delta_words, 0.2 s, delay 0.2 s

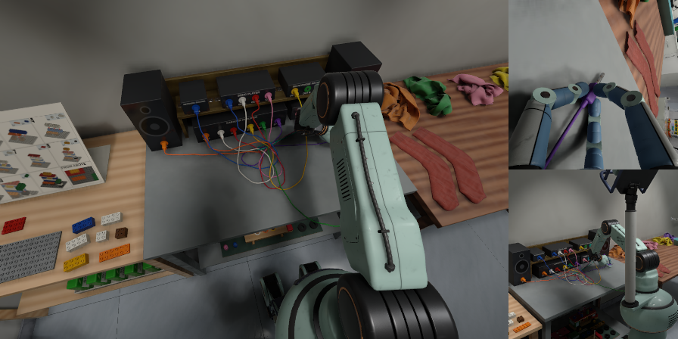R 390 696 602, 82 55 19, 46 -40 -79, 12, tips 0 -15 146, 8 4 147, -14 10 146. Base. Head -15 58. Camera 714, 0 85 53, 100 0 0

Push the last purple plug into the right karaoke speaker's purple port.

R right 1 up 5 ccw 3 close 12t500507497i490495493m509493495 B500500500 E501500
